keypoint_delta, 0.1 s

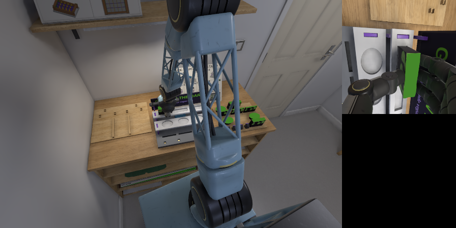R -34 752 660, -11 93 35, -20 -37 91, 19, tips 0 0 169, 30 42 179, 0 42 178, -30 42 178. Base. Camera 1781, 0 77 64, 100 0 0

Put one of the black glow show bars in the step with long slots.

R500502500497495514503506487t500510495i500493499m500492498r500492499 B500500500
